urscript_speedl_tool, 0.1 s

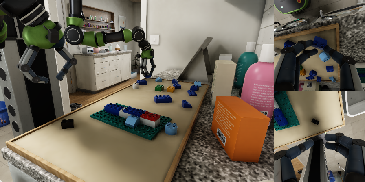R -224 107 417, 0 100 0, -69 0 -73, 24, tips 0 -21 129, 12 20 130, -12 20 130. L 71 197 972, 5 98 -18, 74 8 67, 18, tips 0 19 145, 12 -23 147, -12 -11 143. Base. Camera 251, 0 30 95, 100 0 0

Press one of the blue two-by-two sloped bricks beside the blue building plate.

speedl(in_tool([0.000, 0.000, 0.000, 0.00, 0.00, 0.00]), a=5) # right
rq_move(206) # right
set_thumb([0.000, 0.000, 0.000]) # right
set_index([0.000, 0.000, 0.000]) # right
set_middle([0.000, 0.000, 0.000]) # right
speedl(in_tool([-0.021, -0.033, -0.029, -0.01, 0.01, -0.09]), a=5) # left
rq_move(248) # left
set_thumb([0.000, 0.000, 0.000]) # left
set_index([0.000, 0.000, 0.000]) # left
set_middle([0.000, 0.000, 0.000]) # left
set_base([0.000, 0.000, 0.00])
